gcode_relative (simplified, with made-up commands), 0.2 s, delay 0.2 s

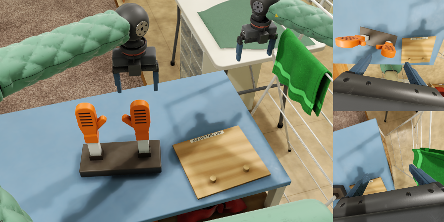R 851 -372 220, 0 0 -100, 0 -100 0, 110. L 660 88 342, 0 0 -100, -19 -98 0, 90. Camera -79 183 1010, 68 -16 -72, -25 -97 -2

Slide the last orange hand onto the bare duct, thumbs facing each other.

T1 G91 G1 X0.1 Y0.2 Z0.0
T2 G91 G1 X0.0 Y0.1 Z0.0
